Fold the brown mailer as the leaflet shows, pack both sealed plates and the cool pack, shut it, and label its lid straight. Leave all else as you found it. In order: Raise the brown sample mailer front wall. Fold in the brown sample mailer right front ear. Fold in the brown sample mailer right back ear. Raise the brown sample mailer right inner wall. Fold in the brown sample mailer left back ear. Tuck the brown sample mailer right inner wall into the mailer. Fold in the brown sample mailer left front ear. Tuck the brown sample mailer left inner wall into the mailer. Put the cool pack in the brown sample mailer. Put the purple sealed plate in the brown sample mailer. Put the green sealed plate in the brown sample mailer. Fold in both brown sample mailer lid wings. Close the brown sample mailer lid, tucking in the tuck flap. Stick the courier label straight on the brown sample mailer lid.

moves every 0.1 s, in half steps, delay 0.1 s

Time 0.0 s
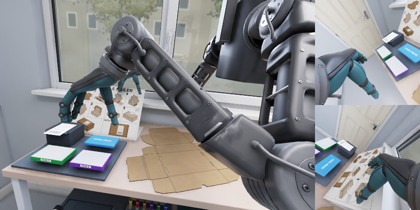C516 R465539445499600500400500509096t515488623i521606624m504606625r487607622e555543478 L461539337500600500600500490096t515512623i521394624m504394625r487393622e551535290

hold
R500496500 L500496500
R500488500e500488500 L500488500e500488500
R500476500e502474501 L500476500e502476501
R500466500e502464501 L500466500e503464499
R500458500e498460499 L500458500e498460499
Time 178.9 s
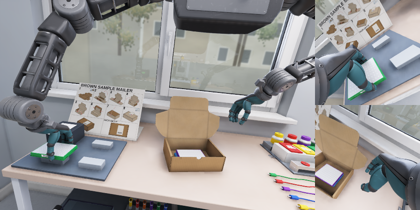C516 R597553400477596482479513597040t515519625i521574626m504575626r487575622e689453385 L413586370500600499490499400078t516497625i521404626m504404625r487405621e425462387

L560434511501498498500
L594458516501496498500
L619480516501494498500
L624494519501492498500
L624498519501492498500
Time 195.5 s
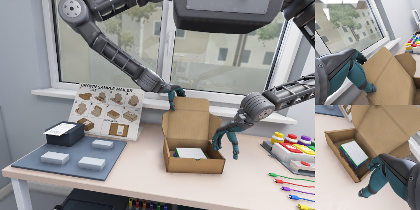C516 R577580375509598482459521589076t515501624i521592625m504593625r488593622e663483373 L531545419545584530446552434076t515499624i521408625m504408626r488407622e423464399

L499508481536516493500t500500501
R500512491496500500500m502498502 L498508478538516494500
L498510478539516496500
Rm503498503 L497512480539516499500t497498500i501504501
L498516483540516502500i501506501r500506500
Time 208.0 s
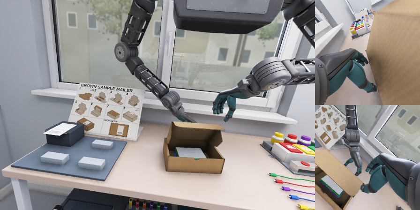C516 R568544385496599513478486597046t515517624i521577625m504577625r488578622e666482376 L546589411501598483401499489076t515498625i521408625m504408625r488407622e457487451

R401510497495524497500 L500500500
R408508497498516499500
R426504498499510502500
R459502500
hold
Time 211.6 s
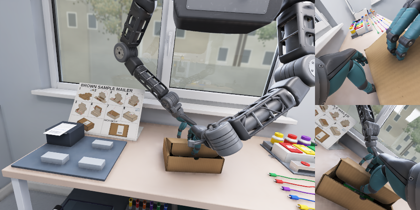C516 R545578380499592540496460592049t515514624i521577625m504579625r488575622e618497367 L545590410501598483401499489076t515499624i521408625m504408625r488407622e457488450

R501496494464500498500t500507500 Lt502500501
R500496491463500497500 Lt501500501
R500498491464500498500m500495499r500498499 Lt499500501
R501502489466500499500t500509499
R501508487468500500500t500510499i500494499m500494500 Lt499500500
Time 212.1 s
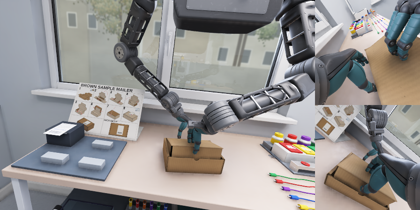C516 R545577378500599511496489599050t515514625i521578626m504580625r488574622e627496367 L545590410501598483401499489076t517499625i521408625m504408625r488407622e457488450

R503518483478500499500t500510499i500493499r500499500 Lt499500500
R502524485487500499500t500506499m500496500
R500518491t500501500i499500500m500499500r500504500
Rt500492501i500506501m500503501r500506500
Ri500507501m500504501
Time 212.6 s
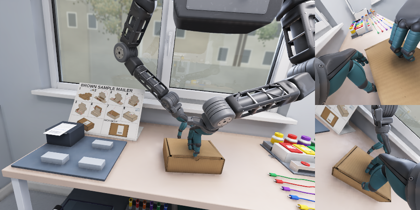C516 R545581374500600495496505600034t515524624i521572625m504574625r488573621e629496367 L545590410501598483401499489077t515499625i521408625m504408625r488407622e457488450

Ri500507501m500504501
Rt500498500i500505500m500504500
R500500500
hold
R502500501
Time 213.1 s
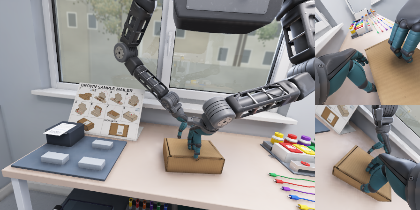C516 R545581374500600495496505600048t515517625i521580625m504579625r488578621e629496367 L545590410501598483401499489077t515499625i521408625m504408625r488407622e457488450

Ri500499500
Ri500497500m500499500
Rm500498500
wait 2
R500504500i500499500
R500508500
R500512500
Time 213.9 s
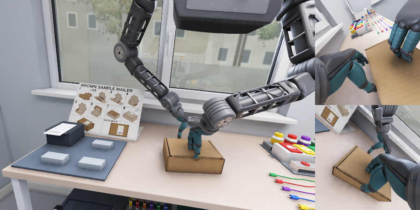C516 R545581374500600495496505600046t515516625i521578625m504578625r488578621e629496367 L545590410501598483401499489077t515499625i521408625m504408625r488407622e457488450

R500512500i500499500
R500512500
R500512500
R501516498
R500500500500500500500
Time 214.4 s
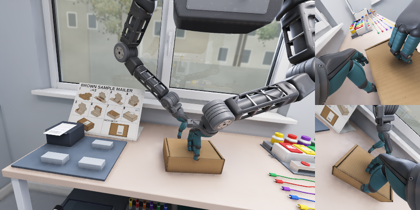C516 R545583374500600496496504600045t515516625i521576625m504577625r488578621e628496367 L546590410501598483401499489077t515499625i521408625m504408625r488407622e457488450

R501498498498500499500i501501501
hold
Ri500501500
hold
hold
R500486500
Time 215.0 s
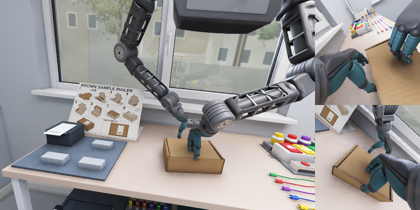C516 R545583374500600496496504600046t515516625i521577625m504577625r488578621e628496367 L545590410501598483401499489077t515499625i521408625m504408625r488407622e457488450

R500472500
R501466498498500499500
R500468500
R500480500
R500492500
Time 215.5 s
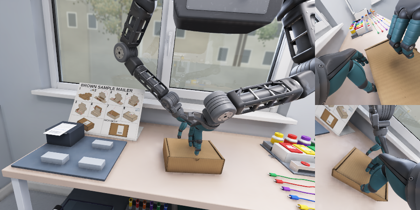C516 R545576374500600495496505600046t515516625i521577625m504577625r488578621e631495366 L545590410501598483401499489077t515499625i521408625m504408625r488407622e457488450

hold
hold
R507490508502484501500t500505500i500495500m500495500r500496500 L495474504t500495500i500506500m500506500r500505500
R514478519502470501500 L491446509t500489500i500512500m500512500r500511500
R519474527502464501500t500505500i500495500m500495500r500496500 L482426508i500512500m500512500r500511500
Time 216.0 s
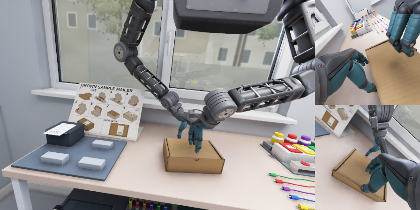C516 R545574374501600495492505600045t515517625i521577625m504576625r488577621e633495366 L545588410501598483401499489075t515498625i521409625m504408625r488408622e456487451

R518474526502462501500t500501500i500499500m500499500r500495500e556498538 L469418499t499490500i500512500m500512500r500511500
R517474523501462503500t500508498i500496499m500498499e555496542 L454424479t499491500i500512500m500512500r500512500
R519474524501462503500t500503500i500498500m500498500e554492539 L444434464t500491500i500507500m500507500r500511500
R518474521500462500500t500508498i500495499e552490538 L438442452t500490500i500506500m500506500r500506499
R517474523500464500500t500498501i500500501e548488541 L435446448t500499499m500502499r500503499
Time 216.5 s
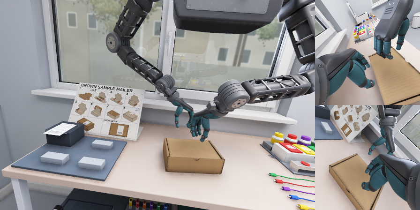C516 R550567381501600496458503591030t515525624i521570625m504571625r488571621e648493376 L536568407501598483401499489040t515483625i521428626m504427626r488427622e443476454

R518472526502464501500t500505499i500497500m500499500 L432450449t500494499i500507499m500505499
R519474524502464501500t500496501i500501501 L434452450t500498500i500502500m500501500r500501500
R519474524502462501500i500501500 L445458455502500501500t501492499i499504499m500502500e442454447
R519474524502462501500 L458466465t500499500i500499500m500500501e452460443
R520474525502464501500 L477482480i500498500m500499500e470474463
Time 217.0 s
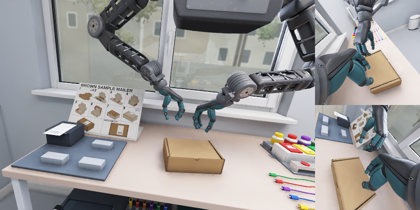C516 R555559388501600498429502571029t515525624i521569626m504570625r488570621e660490387 L519554393501598483401499488029t515476624i521433625m504431625r488430621e426463441

R519474524499464502500 L490494494m500499500
R519474527499462502500
R519474524502462501500
R517474523502464501500
R517474523500464500500e526476560
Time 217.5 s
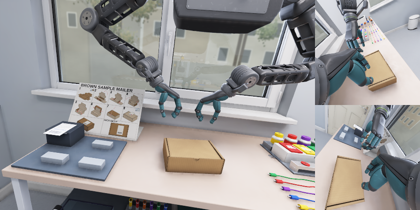C516 R560552395500600499409501542031t515524624i521570625m504570625r488570621e670483399 L516551391501599483401499489030t515475624i521431625m504431625r488430621e422460436

R518474526500462500500
R517474523502466501500
R511484513499480502500
hold
R500500500500498500500
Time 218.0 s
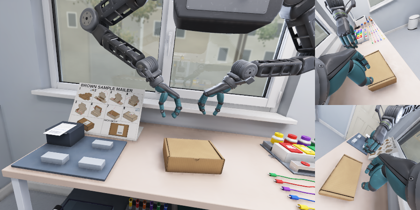C516 R564546400499600500401499514031t515524624i521570625m504570625r488570621e675477413 L516551391501599483401499489030t515475624i521431625m504431625r488430621e422460436

hold
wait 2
L501500498
L503500499501502498500
L505498498502504497500
L506498497502504492500
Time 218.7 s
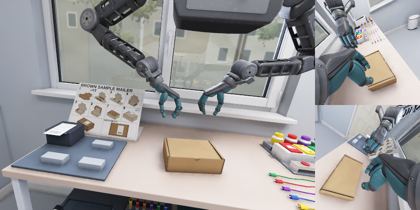C516 R564546400499600500401499513031t515524624i521570625m504570625r488570621e675477413 L516551391501599483401499489030t515475624i521431625m504431625r488430621e422460436

L508496493503506490500
L509496491505508491500
L510494490506510490500
L511492488505510487500
L511492485506512485500
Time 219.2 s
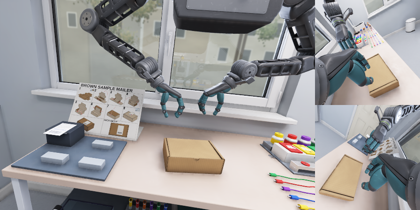C516 R564546400499600500401499513031t515524624i521570625m504570625r488570621e675477413 L519550389508599486400508496030t515475624i521431625m504431625r488430621e422461435

L512490482507516483500
L513488477508518482500
L510488474508520482500
L505490466508522482500
L503490463509524480500
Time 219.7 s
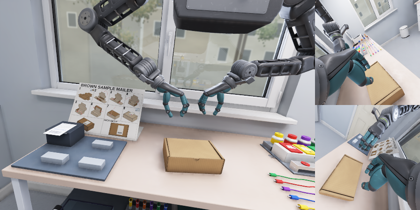C516 R564546400499600500401499513031t515524624i521570625m504570625r488570621e675477413 L523547384522597490403523512030t515476624i521431625m504431625r488430621e422461433

L500488459509528480500e494500478
L494490453510532483500e496500479
L490492449511534484500e496500482
L484494443511536484500e498500483
L476500441511538485500e496500482
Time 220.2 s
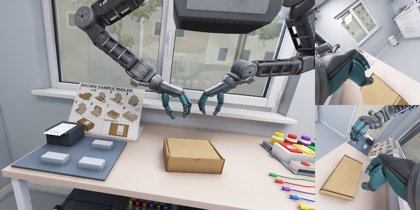C516 R564546400499600500401499513031t515524624i521570625m504570625r488570621e675477413 L523544372536593491416537539030t515476624i521431625m504431625r488430621e421461427

L466504438511542488500e496500482
L458506435513544489500
L450512438516546493500
L442518440516548495500
L433524444517550498500
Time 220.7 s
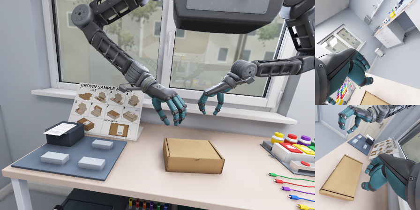C516 R564546400499600500401499513031t515524624i521570625m504570625r488570621e675477413 L514545355542589486443539572030t515476624i521431625m504431625r488430621e420461423

L426528452520550502500
L420532455520552504500
L411534462523552508500
L408536472525552509500
L402534479525550512500e492488473
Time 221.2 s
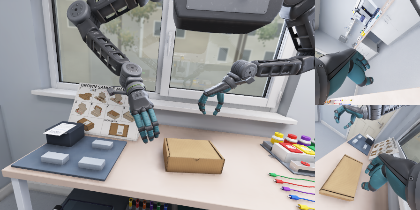C516 R564546400499600500401499513031t515524624i521570625m504570625r488570621e675477413 L493552341533593484484523596030t515476624i521431625m504431625r488430621e419460417

L398532486529550514500e491484470
L392528492530548517500e494486474
L390526500532544520500e495486476
L385520509535540524500e495486476
L385516518536536525500e495484476
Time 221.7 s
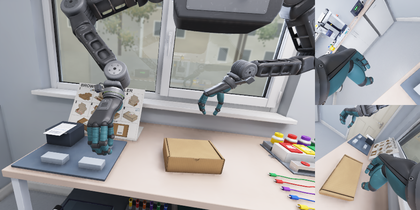C516 R564546400499600500401499513031t515524624i521570625m504570625r488570621e675477413 L464561338515599497527498596030t515476624i521431625m504431625r488430621e417457410

L386514528539530524500e495484476
L387510535545524523500
L389508543550516521500
L395508553555508517500
L403506558556502511500
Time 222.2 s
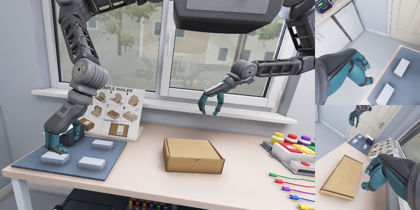C516 R564546400499600500401499513031t515524624i521570625m504570625r488570621e675477413 L432564347497594534553473580030t515476624i521431625m504431625r488430621e416453405

L415504558555496503500
L427500553550494496500e502496480
L438498550546492491500
L443494544542492487500
L454494541537494484500
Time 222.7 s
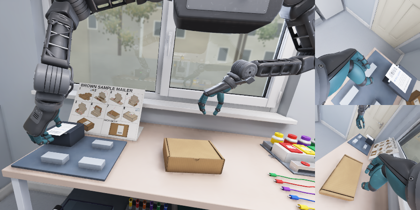C516 R564546400499600500401499513031t515524624i521570625m504570625r488570621e675477413 L410564364494568573552439560030t515476624i521431625m504431625r488430621e416452401

L460492535531494481500
L465490531528494479500e501498487
L468490524524496477500e502496485
L473490519520498477500e502498488
L479490518515498477500
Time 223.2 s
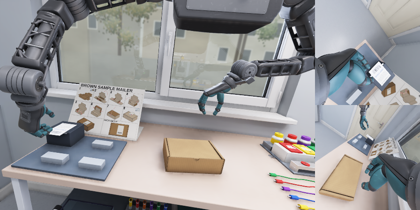C516 R564546400499600500401499513031t515524624i521570625m504570625r488570621e675477413 L399561374500545589536416542030t515476624i521431625m504431625r488430621e417452398

L481490514513496477500
L483490511509498480500
L486490508506498481500
L487490507505498482500e500496491
L489492503504500484500e501496489
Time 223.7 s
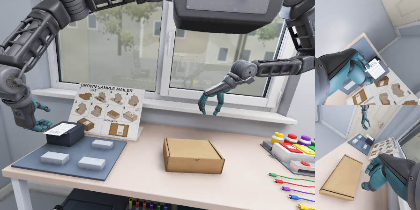C516 R564546400499600500401499513031t515524624i521570625m504570625r488570621e675477413 L395558378506534594517407533030t515476624i521431625m504431625r488430621e417452397

L493494501503500486500e502498492
L494496503501500489500
L495496502500500491500
L496496500499500493500
hold
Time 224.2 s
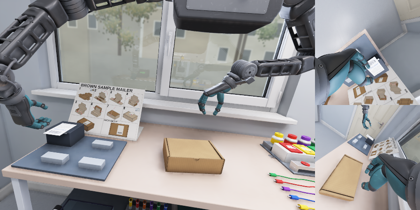C516 R564546400499600500401499513031t515524624i521570625m504570625r488570621e675477413 L393556378509531595505405531030t515476624i521431625m504431625r488430621e418452395

hold
hold
R500506500 L500504500
R500516500e499516502 L500516500e501516498
R500530500e499534502 L500532500e499532497
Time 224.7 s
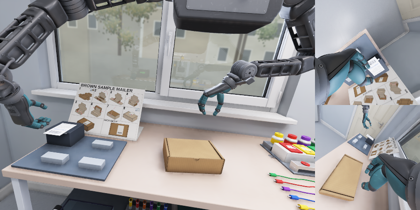C516 R564547400500600500401500513031t515524624i521570625m504570625r488570621e675477413 L392556378510531595504405531030t515476624i521431625m504431625r488430621e418452395

R500544500e500544500 L500546500e501544498
R500554500e498546499 L500552500e506552494
R500548500e498544499 L502548501e505548496
R500542500e500542500 L500544500e501544498
R500542500e500542500 L498542499e500542500
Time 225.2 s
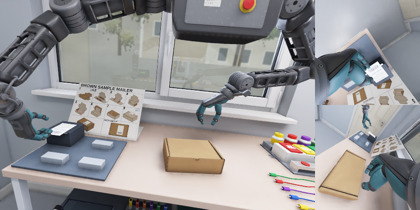C516 R564559400499600500401499513031t515524624i521570625m504570625r488570621e675487413 L393569378510531595503405531030t515476624i521431625m504431625r488430621e418463394

R500542500e500542500 L500542500e500542500
R500540500e500542500 L500540500e500540500
R500540500e500542500 L500540500e500540500
R500534500e502540501 L500534500e495536504
R500520500e502532501 L500520500e493524508
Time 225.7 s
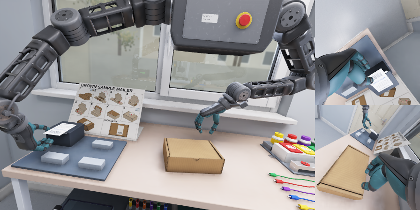C516 R564570400499600500401499513031t515524624i521570625m504570625r488570621e675499413 L392580378510531595504405531030t515476624i521431625m504431625r488430621e418475394

hold
hold
hold
hold
hold
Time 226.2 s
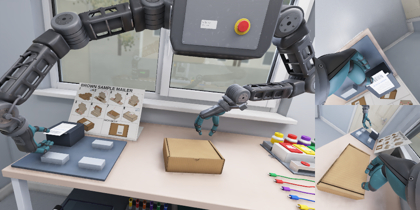C516 R564571400499600500401499513031t515524624i521570625m504570625r488570621e675503413 L392581378510531595504405531030t515476624i521431625m504431625r488430621e417477395

L501508519501500498500
L500514537
L501512544
L502504538
L502502522
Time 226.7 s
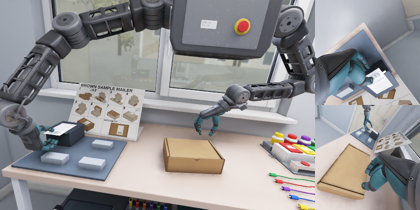C516 R564572400499600500401499513031t515524624i521570625m504570625r488570621e675503413 L392583385510531595503405530030t515476624i521431625m504431625r488430621e417477398

hold
hold
L501500498
Lt500496500i500504500m500505500r500504500
hold
Lt500496500i500504500m500505500r500504500
